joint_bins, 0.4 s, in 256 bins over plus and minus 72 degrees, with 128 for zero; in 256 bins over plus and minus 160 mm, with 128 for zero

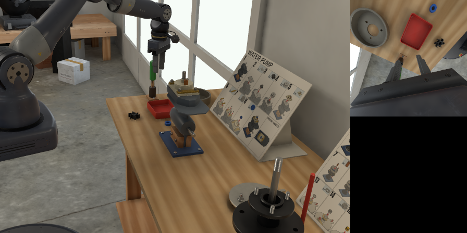R joints -15 58 47 0 75 70, 648 152 169, -1 -1 -100, -83 -56 2, 44. Torso joints 501. Base. Camera -101 -1210 700, 47 77 -43, 86 -51 4

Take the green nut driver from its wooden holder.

119 138 98 128 148 104 101 128 128 128 128
